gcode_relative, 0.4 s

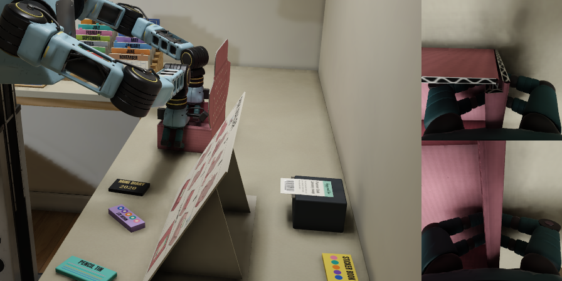R 395 39 0, 0 -1 -100, -21 -98 1, 10, tips 19 -15 106, 19 11 104, -19 12 104, -19 -15 106. L 442 262 -6, 0 -1 -100, 19 98 -1, 3, tips 19 11 108, 19 -9 107, -19 -9 106, -19 10 108. Base. Camera 451 -1452 655, 3 92 -39, 100 -2 3

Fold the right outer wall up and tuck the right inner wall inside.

T1 G91 G1 X-0.2 Y0.4 Z0.3 A0.0 B0.0 C0.0 S0.0
T1 M100 (thumb) 0.0 1.2 -0.6
T1 M100 (index) 0.0 -1.4 -0.4
T1 M100 (ring) 0.0 1.0 -1.7
T2 G91 G1 X0.0 Y0.0 Z0.0 A0.0 B0.0 C0.0 S0.0
